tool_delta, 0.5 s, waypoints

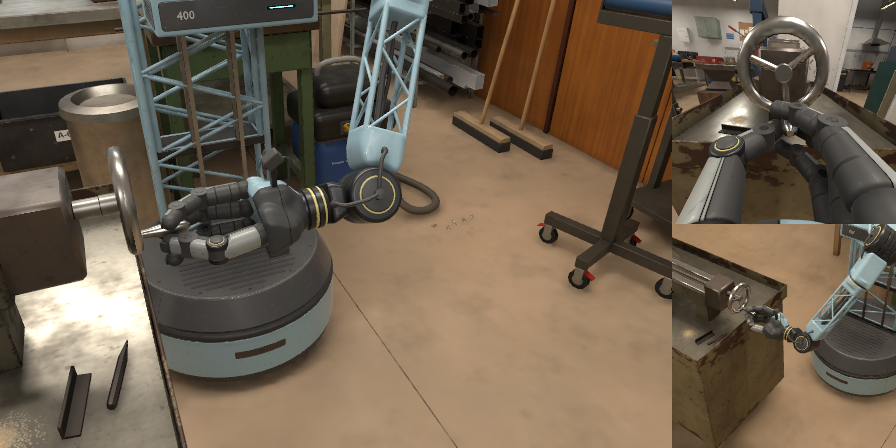R -212 412 631, -92 1 -38, -38 0 92, 8, tips 0 -11 175, 30 -9 172, 0 20 179, -30 -2 175. Camera 1223, 0 53 85, 100 0 0

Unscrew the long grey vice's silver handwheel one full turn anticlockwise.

R500502483500500500512t500492500i500516503m500507499r500513502
